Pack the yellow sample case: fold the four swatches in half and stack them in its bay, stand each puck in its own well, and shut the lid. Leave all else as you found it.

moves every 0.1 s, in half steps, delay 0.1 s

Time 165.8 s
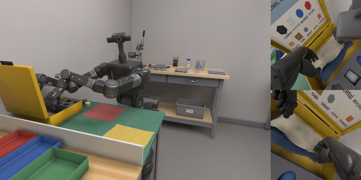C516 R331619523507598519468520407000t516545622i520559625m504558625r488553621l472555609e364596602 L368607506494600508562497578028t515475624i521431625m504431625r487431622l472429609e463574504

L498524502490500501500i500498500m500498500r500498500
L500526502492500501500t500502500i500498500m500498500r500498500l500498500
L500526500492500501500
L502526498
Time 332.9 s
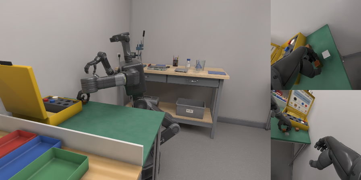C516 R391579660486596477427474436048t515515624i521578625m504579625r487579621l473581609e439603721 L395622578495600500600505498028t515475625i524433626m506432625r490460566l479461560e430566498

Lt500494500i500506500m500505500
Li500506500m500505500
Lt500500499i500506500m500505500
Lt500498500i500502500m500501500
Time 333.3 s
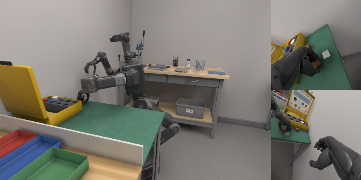C516 R391579660486596477427474436048t515515624i521578625m504579625r487579621l473581609e439603721 L395622578495600500600505498020t515472625i524438626m506437626r490460566l479461560e430566498

Lt500492498i499503499m500502499r500500499l500500499
Lt501486497i499504498m500503498r500500497l500500498
Lt502483495i499506497m500505497l500500497
Lt502485496r500500497
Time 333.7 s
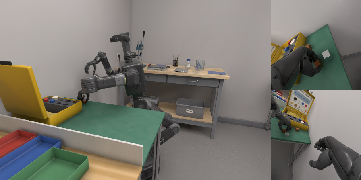C516 R391579660486596477427474436048t515515624i521578625m504579625r487579621l473581609e439603721 L395622578495600500600505498018t515470624i524438626m506437625r490460564l479461558e430566498

Li499508498m499507497r500500497l501500497
Lr500500497
Li498508498r500500497l501499498
Lr500500497l500500498
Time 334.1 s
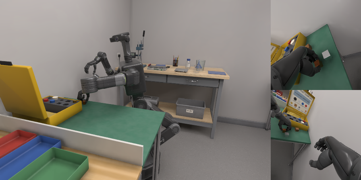C516 R391579660486596477427474436048t515515624i521578625m504579625r487579621l473581609e439603721 L395622578495600500600505498017t515470624i524438626m506438625r490460561l479461555e430566498

L502490498
L500476498m500506498r500499497l500500498
L498462498
L496456498
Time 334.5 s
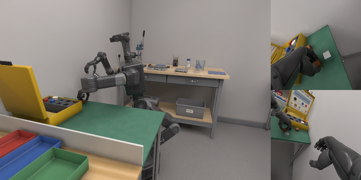C516 R391579660486596477427474436048t515515624i521578625m504579625r487579621l473581609e439603721 L395619578495600500600505498017t515470624i524438626m506438625r490460558l479460553e430564498

L494456497500502502500r499499499l500499499
L492458497
L486462495502502500500e507474495
L479462492502504500500r500498499l500499499
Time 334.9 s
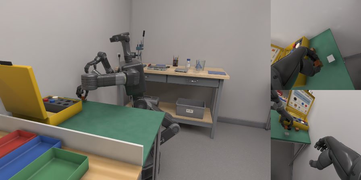C516 R391579660486596477427474436048t515515624i521578625m504579625r487579621l473581609e439603721 L393611577495600500600505497017t515470624i524438626m506438625r490459557l478459552e431559497

L471462489500506500500
L463462488500506500500
L453460485500506500500
L446464482500506500500
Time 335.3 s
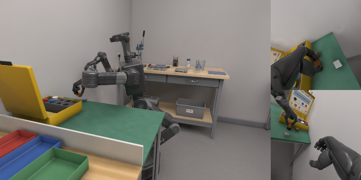C516 R391579660486596477427474436048t515515624i521578625m504579625r487579621l473581609e439603721 L383603574495600500600505492017t515470624i524438626m506438625r490457556l478459551e433555496

L442468480500508502500
L438470480502508502500e504488498
L438476480502508500500
L436480479500508500500
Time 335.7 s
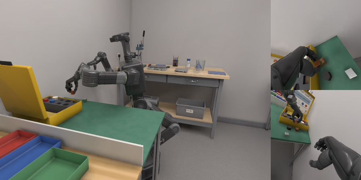C516 R391579660486596477427474436048t515515624i521578625m504579625r487579621l473581609e439603721 L372598571495600501599505487017t515470624i524438626m506438625r490457556l478459551e434553495

L438490482500510500500
L440494482500510502500
L440496480500508502500
L440496480500508502500
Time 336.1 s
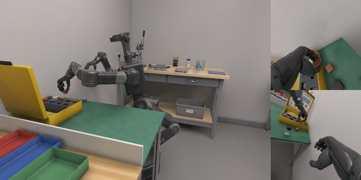C516 R390579660486596477427474436048t515515624i521578625m504579625r487579621l473581609e439603721 L359597567495600501598505480017t515470624i524438626m506438625r490457556l478459551e432555497

L438496482502510502500e486504517
L438498482502510502500e484504520
L442498480500508502500e482506522
L448500483500508500500e481508524
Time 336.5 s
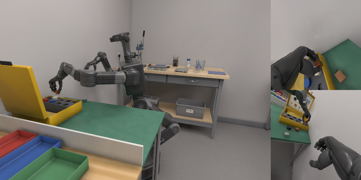C516 R390579660486596477427474436048t515515624i521578625m504579625r487579621l473581609e439603721 L345597564495600501596505474017t515470624i524438626m506438625r490457556l478459551e428556501

L453500485500506500500
L459498486500506502500
L469502489
L475506489500502502500
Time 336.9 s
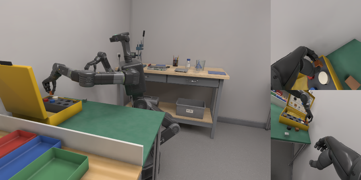C516 R391579660486596477427474436048t515515624i521578625m504579625r487579621l473581609e439603721 L336598561495600501595505470017t515470624i524438626m506438625r490457556l478459551e425557506

L483514494500502500500
L488524495
L494522497
L498512498
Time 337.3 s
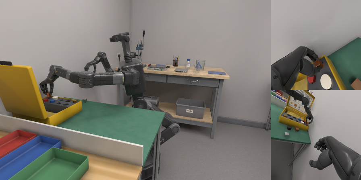C516 R390579660486596477427474436048t515515624i521578625m504579625r487579621l473581609e439603721 L333602560495600501595505469017t515470624i524438626m506438625r490457556l478459551e424560508

hold
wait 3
L502498498
L502500498
L502502498
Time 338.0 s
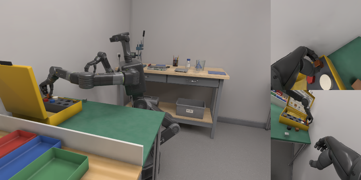C516 R391579660486596477427474436048t515515624i521578625m504579625r487579621l473581609e439603721 L333603560495600501595505469017t515470624i524438626m506438625r490457556l478459551e424561508

L502502498
L502506498
L502510498
hold
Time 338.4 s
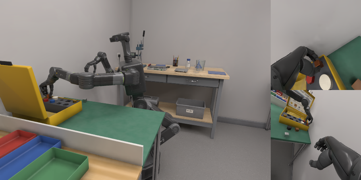C516 R391579660486596477427474436048t515515624i521578625m504579625r487579621l473581609e439603721 L333604560495600501595505469017t515470624i524438626m506438625r490457556l478459551e424562508

hold
hold
L504504500
L502512498t502490497i499506498m500505498
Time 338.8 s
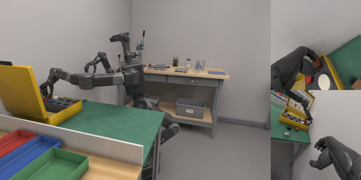C516 R391579660486596477427474436048t515515624i521578625m504579625r487579621l473581609e439603721 L333605560495600501595505469017t515470624i524438626m506438625r490457556l478459551e424562508

L502510498t501497499i500502499m500502499
Lt500501500i500499500m500499500
Li500499500m500498500
Lt500502500i500498500m500498500
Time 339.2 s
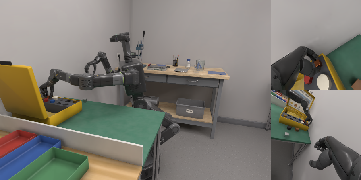C516 R391579660486596477427474436048t515515624i521578625m504579625r487579621l473581609e439603721 L333607560495600501595505469020t515471624i524436626m506436625r490457556l478459551e424563508

Lt500503500i500498500m500498500
Lt500505500i500494500m500496500r500501501l500501501
Lt500506500i500496500m500497500r500503503l501502503
Lr500502506l501502505
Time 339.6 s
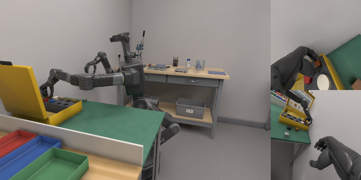C516 R391579660486596477427474436048t515515624i521578625m504579625r487579621l473581609e439603721 L333607560495600501595505469026t515473624i524432626m506432625r490459557l478460552e424563508

Lt500505501
Lr500500503
Lr500500502l500500502
Lr500500502
Lr500500502l500500502
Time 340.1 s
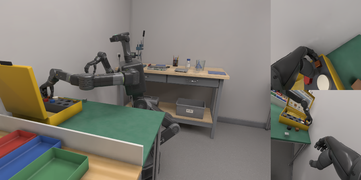C516 R391579660486596477427474436048t515515624i521578625m504579625r487579621l473581609e439603721 L333607560495600501595505469029t514476624i524432626m506432625r490460564l478461558e424563508

Lt501502501r500500502
Lr500500502l500500502
L502494498r500500502
L502484498t501502500
L504472500
L510462503t500498500l501500500e502478498
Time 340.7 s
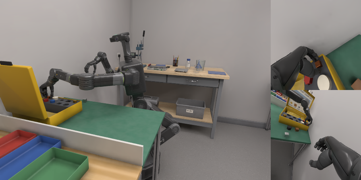C516 R390579660486596477427474436048t515515624i521578625m504579625r487579621l473581609e439603721 L333604560495600501595505469031t515478625i524431626m506432625r490460566l478461559e424562508

L516468506t500498500m500499500e502478496
L519478506500498500500
L527492511500496498500t500500499i500499500m500498500
L535494514500494498500
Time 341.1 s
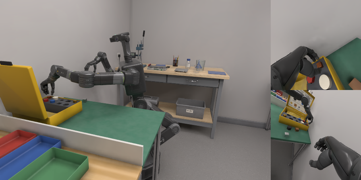C516 R391579660486596477427474436048t515515624i521578625m504579625r487579621l473581609e439603721 L337600562496600501595505470030t516476625i524431626m506431625r490460566l479461559e425558506

L544496519500494498500t499503500i500497500m500497500
L554496524500492498500
L559496528500492498500t500504500i500496500m500497500
L565496531498490498500e509484491
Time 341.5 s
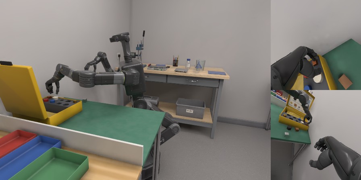C516 R391579660486596477427474436048t515515624i521578625m504579625r487579621l473581609e439603721 L345600566496600501597504475035t515478625i524429626m506428625r490460566l479461559e427557503

L565496531498492498500t500503500i500497500m500497500e507482495
L565496531500492498500m500498500
L565502531500494496500t500501500
L565502531500494498500
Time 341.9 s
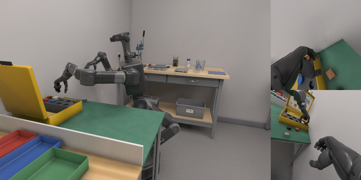C516 R391579660486596477427474436048t515515624i521578625m504579625r487579621l473581609e439603721 L358599573498600500598502481041t515481625i524425626m506425625r490460566l479461559e428554502

L567504533500496498500
L569510533500496498500
L569516533e495496508
L569522531500498498500e495496508
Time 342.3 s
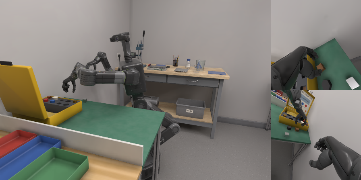C516 R391579660486596477427474436048t515515624i521578625m504579625r487579621l473581609e439603721 L374602581499600500599501484041t515481624i524425626m506425625r490460566l479461559e428554502

L565522529500496498500
L561526528
L552528525
L544530521
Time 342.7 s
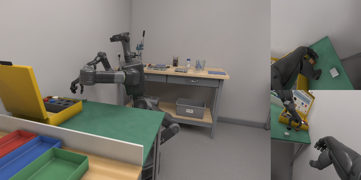C516 R391579660486596477427474436048t515515624i521578625m504579625r487579621l473581609e439603721 L385607586499600500599501486041t515481624i524425626m506425625r490460566l479461559e426555505

L535530516498498500500
L527530511
L519530508
L514534503
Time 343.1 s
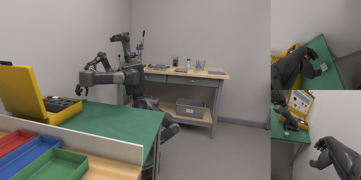C516 R391579660486596477427474436048t515515624i521578625m504579625r487579621l473581609e439603721 L391613589499600499599501487041t515481624i524425626m506425625r490460566l479461559e424559507

L510538503e496518504
L506540501
L504528500
L502512498
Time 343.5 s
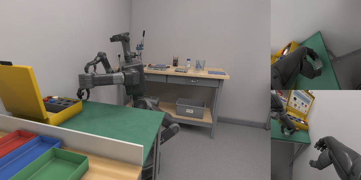C516 R391579660486596477427474436048t515515624i521578625m504579625r487579621l473581609e439603721 L392621590500600499599500486041t515481624i524425626m506425625r490460566l479461559e424563508

hold
L502498498
hold
Lt500497500i500504500m500503500
Lt500495500i500506500m500505500
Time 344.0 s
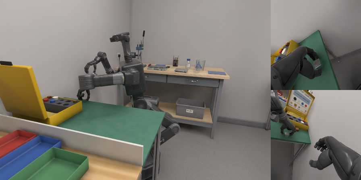C516 R391579660486596477427474436048t515515624i521578625m504579625r487579621l473581609e439603721 L392622590500600499599500486041t515481624i524425626m506425625r490460566l479461559e424563508

Lt500495500i500506500m500505500
Lt500495500i500507500m500505500
Lt500496500i500507500m500505500
Lt500496500i500507500m500505500
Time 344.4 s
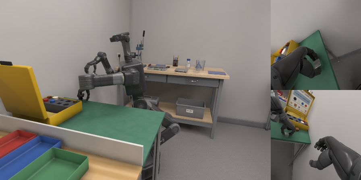C516 R391579660486596477427474436048t515515624i521578625m504579625r487579621l473581609e439603721 L392622590500600499599500486028t515475624i524433626m506431625r490460566l479461559e424563508

Lt500501500i500502499m500505500
Lm500506500
Lt500496499i499505499m500501499
Lt501489498i499506499m500501499r500500498l500500499
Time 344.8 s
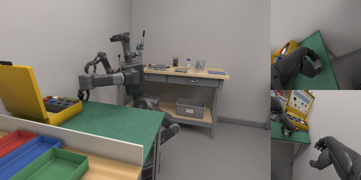C516 R391579660486596477427474436048t515515624i521578625m504579625r487579621l473581609e439603721 L392622590500600499599500486026t515477625i524436625m506436626r490460566l479461559e424563508

Lt501485497i499508499m500502498r500500497l500500497
Lt501485497i499507498m500504498l501500497
Li499508498m500505498r500500497
Lt502487497r500500497l501499498
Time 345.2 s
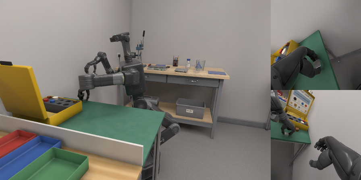C516 R391579660486596477427474436048t515515624i521578625m504579625r487579621l473581609e439603721 L392622590500600500599500486023t514475624i524437626m506435625r490460563l479461557e424563508

Ll500500498
Lr500500497l500500498
Ll500500498
Lr500499497l500499498
L502492498
